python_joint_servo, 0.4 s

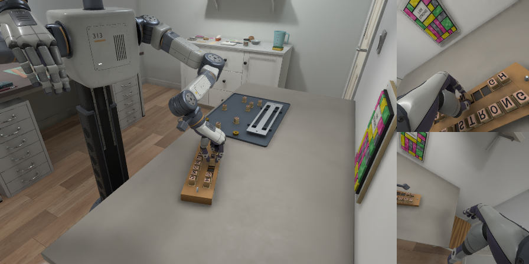R joints 99 74 -63 119 -97 93 -137, 469 -328 1261, 0 0 -100, 100 0 0, 96, tips 15 -12 123, 21 106 124, 4 106 125, -13 107 122, -28 104 102. L joints 67 17 -86 86 32 -94 103, 603 61 917, 0 0 -100, -83 -56 0, 5, tips 17 -33 124, 16 -61 125, 7 -45 63, -10 -43 56, -22 -42 50. Torso joints 771. Base. Camera 1046 -487 1434, -59 63 -50, 73 69 1
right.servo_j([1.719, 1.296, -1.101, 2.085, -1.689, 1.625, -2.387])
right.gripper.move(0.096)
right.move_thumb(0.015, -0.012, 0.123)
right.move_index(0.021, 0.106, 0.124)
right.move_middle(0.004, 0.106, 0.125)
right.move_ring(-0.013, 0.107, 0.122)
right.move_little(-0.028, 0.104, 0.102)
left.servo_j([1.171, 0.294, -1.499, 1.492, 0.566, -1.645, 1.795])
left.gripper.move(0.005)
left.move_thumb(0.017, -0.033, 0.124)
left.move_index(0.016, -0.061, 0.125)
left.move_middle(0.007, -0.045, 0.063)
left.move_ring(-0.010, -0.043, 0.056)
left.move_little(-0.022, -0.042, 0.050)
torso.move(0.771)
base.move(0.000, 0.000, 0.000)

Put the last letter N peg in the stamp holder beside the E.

right.servo_j([1.719, 1.298, -1.101, 2.085, -1.689, 1.623, -2.389])
left.servo_j([1.167, 0.317, -1.512, 1.513, 0.554, -1.582, 1.732])
left.gripper.move(0.000)
left.move_thumb(0.017, -0.048, 0.119)
left.move_index(0.018, -0.045, 0.120)
left.move_ring(-0.011, -0.042, 0.056)
